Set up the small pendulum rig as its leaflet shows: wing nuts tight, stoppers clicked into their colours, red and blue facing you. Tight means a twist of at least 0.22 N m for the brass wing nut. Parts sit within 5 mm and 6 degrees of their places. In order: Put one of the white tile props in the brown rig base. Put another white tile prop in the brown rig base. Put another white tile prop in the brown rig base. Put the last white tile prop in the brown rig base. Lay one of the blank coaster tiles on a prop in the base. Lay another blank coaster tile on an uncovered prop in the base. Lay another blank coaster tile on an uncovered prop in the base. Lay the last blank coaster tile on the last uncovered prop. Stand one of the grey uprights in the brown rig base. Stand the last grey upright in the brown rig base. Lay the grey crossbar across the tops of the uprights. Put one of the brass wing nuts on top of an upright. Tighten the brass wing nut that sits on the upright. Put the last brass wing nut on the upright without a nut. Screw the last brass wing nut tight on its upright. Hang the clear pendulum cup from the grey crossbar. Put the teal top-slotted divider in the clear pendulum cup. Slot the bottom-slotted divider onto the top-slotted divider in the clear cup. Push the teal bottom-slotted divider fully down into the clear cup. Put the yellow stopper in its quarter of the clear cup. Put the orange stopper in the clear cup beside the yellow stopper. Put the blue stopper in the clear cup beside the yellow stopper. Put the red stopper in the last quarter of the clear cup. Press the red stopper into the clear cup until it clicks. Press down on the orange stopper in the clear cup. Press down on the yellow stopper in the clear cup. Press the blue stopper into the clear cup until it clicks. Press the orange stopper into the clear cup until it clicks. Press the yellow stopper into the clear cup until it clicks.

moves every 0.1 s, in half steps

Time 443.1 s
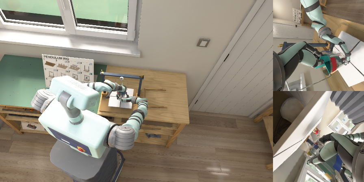C558 R490845459448515584415501447063t514500605i520575606m505577605e519788382 L490822455496586551400495500003t512470604i523455606m505453606e396792430

Li499489500m500495499
Lt500502500i498494498
Lt501500500i498496498
Rt499528498i499485499m500485498 L500498500500502500500i499500499
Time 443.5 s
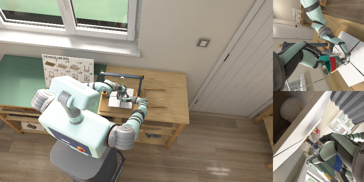C558 R490845459448515584415501447063t514500605i520575606m505576606e519788382 L490822455496586551400495500011t513473604i520449605m505449605e396793430

L499494506500504498500m501500500
L498488514501508496500
L497490519501510496500
L497494519501510494500
